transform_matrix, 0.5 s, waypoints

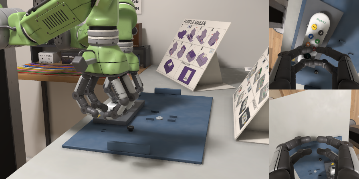R 460 -307 109, 0 0 -100, -98 18 0, 13, tips 19 -15 131, 18 14 130, -18 14 130, -18 -14 130. L 404 -20 54, 0 0 -100, 94 35 0, 6, tips 19 11 131, 18 -11 131, -18 -6 129, -18 6 129. Base. Camera 692 -898 331, -27 93 -25, 96 28 -1
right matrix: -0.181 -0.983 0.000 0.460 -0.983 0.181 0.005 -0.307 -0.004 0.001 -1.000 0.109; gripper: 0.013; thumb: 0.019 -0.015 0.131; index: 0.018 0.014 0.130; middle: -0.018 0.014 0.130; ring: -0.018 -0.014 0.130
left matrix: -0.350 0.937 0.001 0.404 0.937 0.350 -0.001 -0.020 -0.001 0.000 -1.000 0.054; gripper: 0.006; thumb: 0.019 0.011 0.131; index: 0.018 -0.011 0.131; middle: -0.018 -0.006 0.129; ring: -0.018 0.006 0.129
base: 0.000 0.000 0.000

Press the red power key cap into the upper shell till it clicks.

right matrix: -0.173 -0.985 0.005 0.460 -0.985 0.173 -0.002 -0.308 0.002 -0.005 -1.000 0.110; index: 0.018 0.014 0.132; middle: -0.018 0.014 0.131; ring: -0.018 -0.014 0.131
left matrix: -0.363 0.932 0.001 0.404 0.932 0.363 -0.002 -0.020 -0.003 0.000 -1.000 0.043; gripper: 0.000; thumb: 0.018 0.002 0.126; index: 0.017 0.002 0.124; middle: -0.018 0.003 0.123; ring: -0.018 -0.003 0.124
